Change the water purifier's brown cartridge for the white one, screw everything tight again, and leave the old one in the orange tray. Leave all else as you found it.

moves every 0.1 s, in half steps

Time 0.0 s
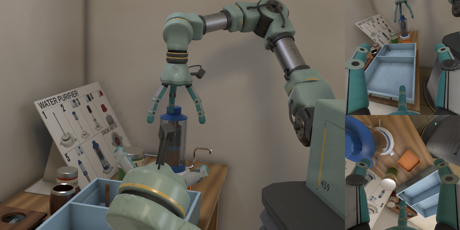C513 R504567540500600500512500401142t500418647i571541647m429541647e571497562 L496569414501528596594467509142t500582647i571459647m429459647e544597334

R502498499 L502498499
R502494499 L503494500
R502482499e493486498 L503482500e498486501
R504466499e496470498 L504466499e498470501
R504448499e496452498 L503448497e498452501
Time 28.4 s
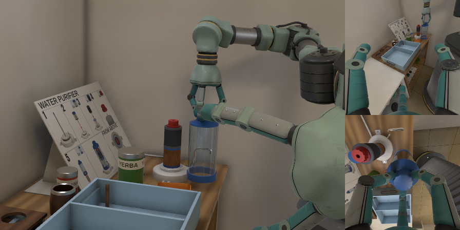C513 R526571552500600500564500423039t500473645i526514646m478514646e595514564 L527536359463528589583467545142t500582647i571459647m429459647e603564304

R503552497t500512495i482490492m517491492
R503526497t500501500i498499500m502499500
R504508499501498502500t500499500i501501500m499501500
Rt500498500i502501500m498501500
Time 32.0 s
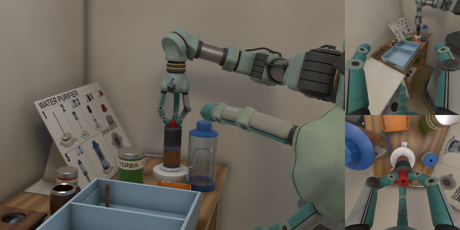C513 R504578571500600500421500562025t500482647i518511647m481511647e572534565 L527536358463528589583467545142t500582647i571459647m429459647e603564304

Rt500518490i476485484m525485485
Rt500515492i480488488m521488488
Rt500516491i479487487m522487487
hold
Ri478486487
Rt500517491i478486486m523487486
Rt500518491i477486486
Ri477485485m524486485
Rt500518490
R503498500
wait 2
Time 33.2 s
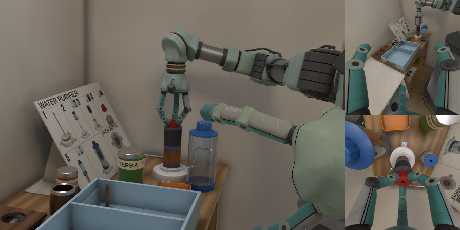C513 R504578571500600500421500561023t500483646i517510646m482510646e573534565 L527536358463528589583467545142t500582647i571459647m429459647e603564304

R504498499500454500500e496494501
R504498499500408500500
R504498499500368500500
R504498499500356500500t500521489i474483482m527485483e507468502
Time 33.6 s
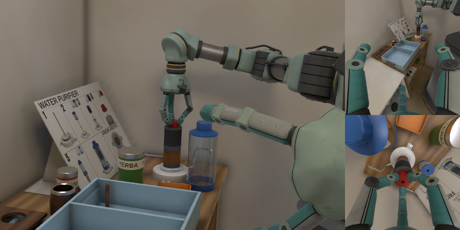C513 R504578571500600500401500517023t500483646i517510646m482511646e573532565 L527536358463528589583467545142t500582647i571459647m429459647e603564304

R503498500500352500500t500523487i471482479m529483480
R503498500500352500500i471481478m530482479
R503498500500352500500i471481479e500470500
R503496500500352500500
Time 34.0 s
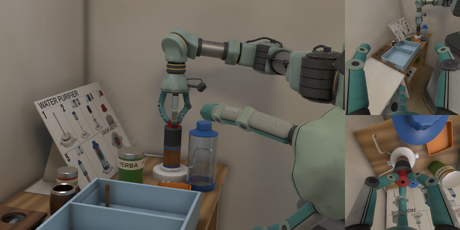C513 R504578571500600500421500439022t500483646i516510646m482510646e574526565 L527536358463528589583467545142t500582647i571459647m429459647e603564304

R504496499500352500500
R504496499500352500500e499468498
R503498497500352500500
R503496497500352500500e496478498
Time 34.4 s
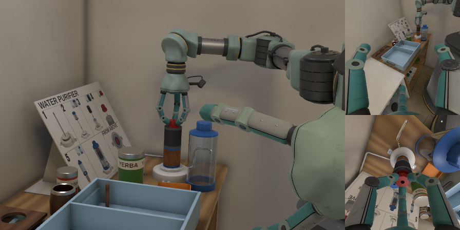C513 R504578572500600500491500400022t500482646i516510646m482510646e574521565 L527536359463528589583467545142t500582647i571459647m429459647e603564304

R503496497500352500500
R503496497500352500500
R503498497500352500500t500524486i473481479m530484479
R503496497500352500500e495476497
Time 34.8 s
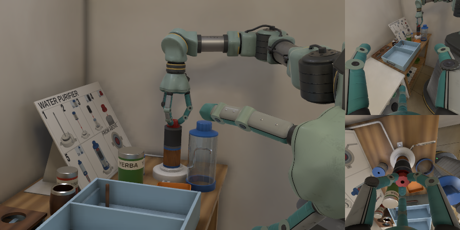C513 R504578572500600500568500426022t500482646i516510646m482510646e574516565 L527536358463528589583467545142t500582647i571459647m429459647e603564304

R503496497500352500500
R503496497500352500500
R503496497500352500500e492480496
R503496497500352500500
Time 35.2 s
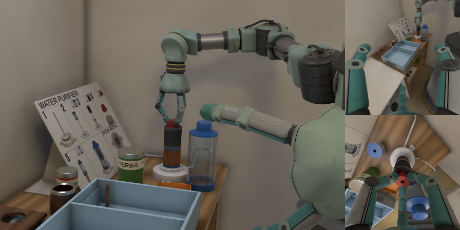C513 R504578572500600500600500500022t500482646i517509646m483510646e574512564 L527536358463528589583467545142t500582647i571459647m429459647e603564304

R505496496500352500500
R506496498500352500500e492482496
R506496498500352500500
R506496498500352500500e490490498
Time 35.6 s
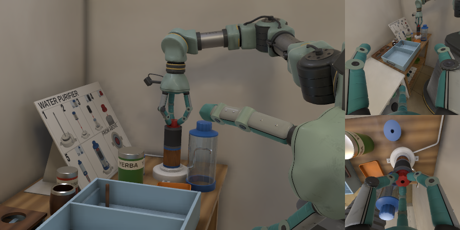C513 R504578571500600500568500574022t500482646i517509646m483510645e574509563 L527536358463528589583467545142t500582647i571459647m429459647e603564304

R506496498500352500500
R506496498500352500500i472481479m528483480
R504496499500352500500e492486496
R504496499500352500500
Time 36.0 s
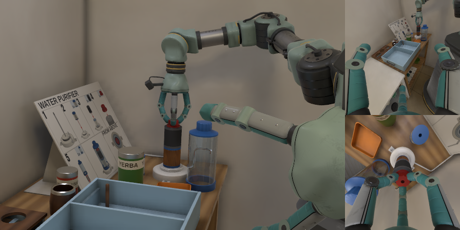C513 R504578571500600500491500600022t500482646i517509646m483510645e573506563 L527536358463528589583467545142t500582647i571459647m429459647e603564304

R504496499500352500500
R504496499500358500500t500519491i478485486m522486487e495490497
R504496499500396500500t500507497i492494496m508495496
R504496499500440500500t500499500i501500500m499500500
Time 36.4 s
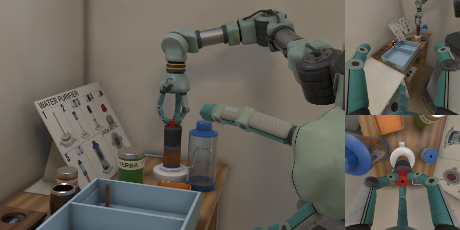C513 R504578571500600500428500569024t500482646i518510646m482511646e573505562 L527536358463528589583467545142t500582647i571459647m429459647e603564304

Rt500498500i502501500m499501500
R504498499t500497500i502501500m498502500
Rt500496500i503501500m497502500
Rt500493500i505502500m495503500
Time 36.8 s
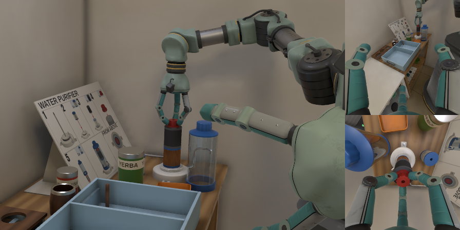C513 R504578571500600500424500565032t500477646i521512647m479513646e573505562 L527536358463528589583467545142t500582647i571459647m429459647e603564304

Ri505502500m496502500
Ri503502500
R502496499500524500500i501501500
R502496499500568500500
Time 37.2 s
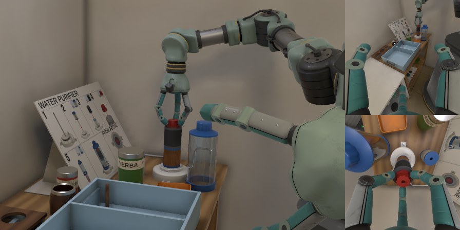C513 R504578571500600500428500569040t500473646i524514647m476514646e573505562 L527536358463528589583467545142t500582647i571459647m429459647e603564304

R502496499500610500500e497512503
R503498500501636502500
R503498500501644502500
R504498499500646500500t500499500e501518504
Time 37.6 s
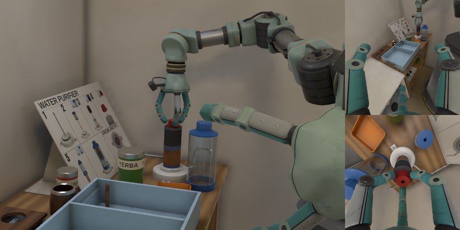C513 R504578571500600500492500600040t500473646i524514647m476514646e573506563 L527536358463528589583467545142t500582647i571459647m429459647e603564304

R504496499500646500500
R504496499500646500500
R503496500500646500500e498520504
R503496500500646500500
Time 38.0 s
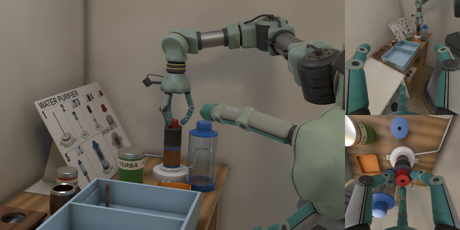C513 R504578571500600500567500574040t500472646i524514647m476514646e573508563 L527536358463528589583467545142t500582647i571459647m429459647e603564304

R502496499500648500500
R502496499500648500500e500518503
R503498497500648500500
R503498497500646500500e498524504
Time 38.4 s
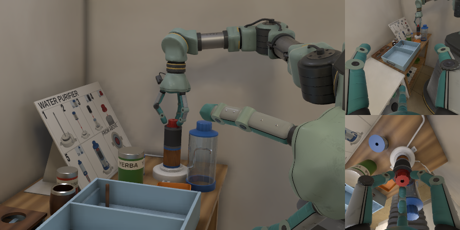C513 R504578571500600500600500500040t500472646i524514647m476514646e574512564 L527536358463528589583467545142t500582647i571459647m429459647e603564304

R504498499500646500500
R503496500500646500500e498528504
R503496500500646500500
R502498499500646500500e493530504
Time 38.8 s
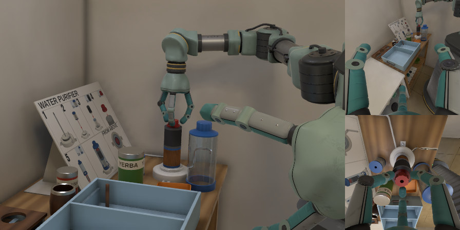C513 R504578571500600500569500427040t500472646i524514647m476514646e574516565 L527536358463528589583467545142t500582647i571459647m429459647e603564304

R503498497502646499500
R503498497500646500500e497528503
R504496499500646500500
R503496500500648500500e494534502
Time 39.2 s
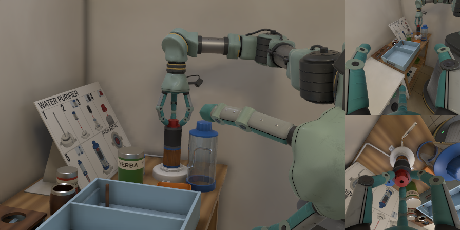C513 R504578571500600500494500400040t500472646i524514647m476514646e575520565 L527536358463528589583467545142t500582647i571459647m429459647e603564304

R503496500500648500500
R502496499500648500500
R502498499500646500500
R504498499500646500500e493532501
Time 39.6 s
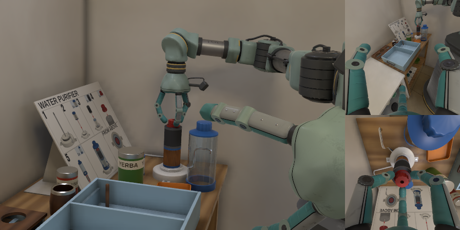C513 R504578571500600500422500437040t500472646i524514647m476514646e574524565 L527536358463528589583467545142t500582647i571459647m429459647e603564304

R503498500500646500500
R504496499500646500500
R502496499500646500500e487536497
R503496500500646500500
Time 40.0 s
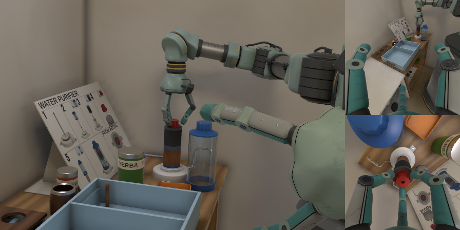C513 R504578571500600500401500514040t500472646i524514647m476514646e574530565 L527536358463528589583467545142t500582647i571459647m429459647e603565304

R502496499500622500500t500508500i493496500m506496500
R504498499500576500500t500511500i490494500m509494500
R503498497500534500500t500511500i489494500m510494500
Rt500502499i496498498m503498499
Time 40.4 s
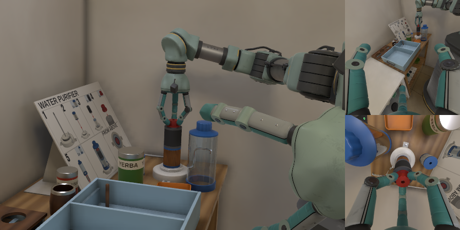C513 R504578571500600500416500555025t500481647i518510648m481511647e573533565 L527536358463528589583467545142t500582647i571459647m429459647e603564304

Rt500507496i488493493m511493494
Rt500515491i478488485m521487486
Rt500521488i471484479m529483479
Ri471485480
R504494499
hold
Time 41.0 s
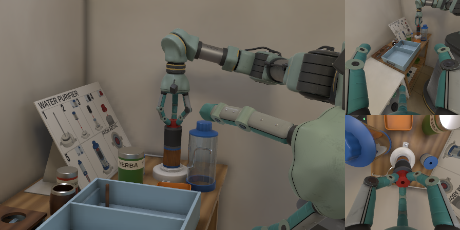C513 R504579571500600500416500555022t500482645i517508645m483510645e573534565 L527536358463528589583467545142t500582647i571459647m429459647e603564304

R504492499i471486481
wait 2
R504492499500454500500
R504492499500410500500e498480501
R504490499500370500500e501470502
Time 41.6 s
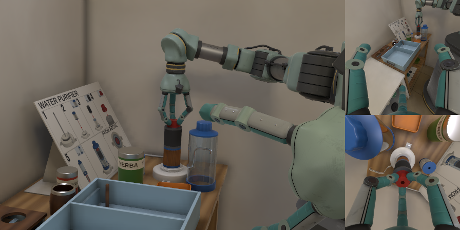C513 R504578571501600500404500530022t500482645i517509645m482510646e573532565 L527536358463528589583467545142t500582647i571459647m429459647e603564304

R504490499500358500500e501468502
R504490499500354500500e503466503
R504492499498354501500
R504492499498354501500
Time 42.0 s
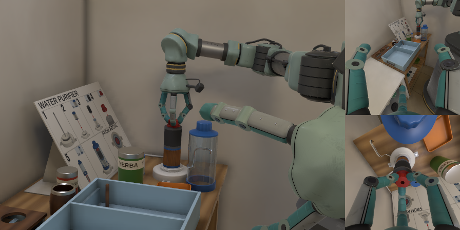C513 R504578571500600500413500451022t500482645i516509645m482509646e574527565 L527536359463528589583467545142t500582647i571459647m429459647e603564304

R504492499498354501500
R503490497501354502500e499466498
R503490497501354502500i473486482e496472498
R503490497500354500500e497472497
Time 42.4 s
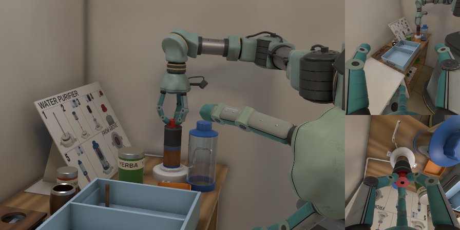C513 R504578572500600500476500403022t500482645i516509645m481509646e575522565 L527536359463528589583467545142t500582647i571459647m429459647e603564304

R503490497500354500500e497472497
R503492497500354500500e497472497
R502490496500354500500m530486480e495474497
R503490495500354500500e492472496
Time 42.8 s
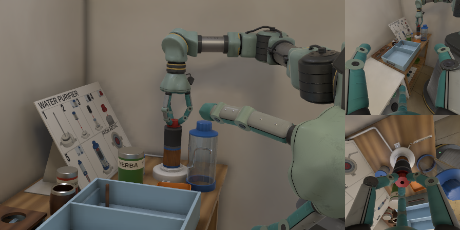C513 R504578572500600500555500416022t500482645i516509645m481508646e575517565 L527536359463528589583467545142t500582647i571459647m429459647e603564304

R503490495500354500500e492474496
R503490495500354500500e492476496
R505490493500354500500e492478496
R506492495500354500500e492480496
